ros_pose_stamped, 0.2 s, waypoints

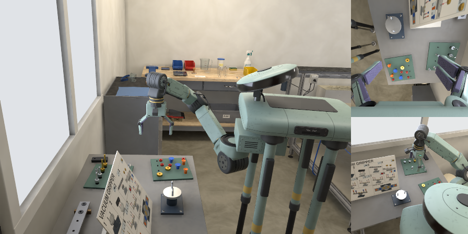R 585 35 302, 0 3 -100, 100 10 0, 120. Base. Camera 366 1246 860, 10 -93 -36, -99 -12 4
pose: {position: {x: 0.5846, y: 0.0349, z: 0.3022}, orientation: {x: -0.671, y: -0.741, z: -0.011, w: 0.012}}
gripper: {position: 0.1199}
base: {forward: 0.0000, left: 0.0000, turn_left: 0.000}

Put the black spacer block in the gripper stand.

pose: {position: {x: 0.5850, y: 0.0342, z: 0.3018}, orientation: {x: -0.671, y: -0.741, z: -0.011, w: 0.012}}
base: {forward: 0.0397, left: -0.0335, turn_left: -0.030}
